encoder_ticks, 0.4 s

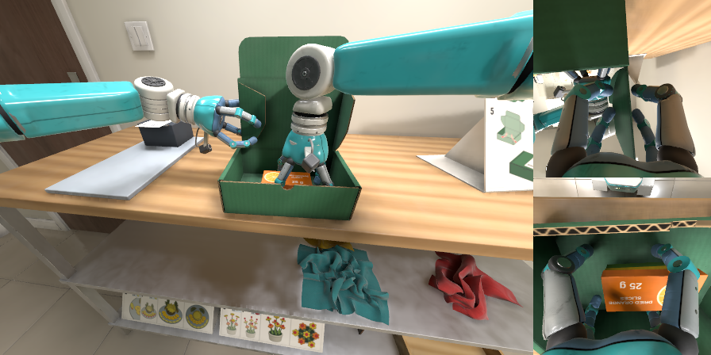R joints 75 11 -70 65 72 -85 17, 481 13 15, 1 1 -100, 64 76 1, 101, tips 0 -57 123, 57 0 124, 0 57 123, -56 0 124. L joints 45 44 -43 78 132 -52 -128, 537 123 122, 13 -95 -27, 74 27 -62, 36, tips 0 26 122, 26 0 122, 0 -23 121, -29 0 122. Torso joints 479. Base. Head 12 32. Camera 163 19 235, 83 18 -53, 21 -98 0
2896,2171,1247,2783,2873,1080,2236,101,0,-57,123,57,0,124,0,57,123,-56,0,124,2556,2553,1559,2939,3545,1456,589,36,0,26,122,26,0,122,0,-23,121,-29,0,122,479,0,0,2048,2184,2409

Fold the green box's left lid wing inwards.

2888,2167,1242,2773,2871,1088,2231,100,0,-57,123,57,0,123,0,56,123,-58,0,124,2551,2566,1563,2954,3546,1456,596,52,0,28,123,30,0,123,0,-37,124,-29,0,123,479,0,0,2048,2184,2409
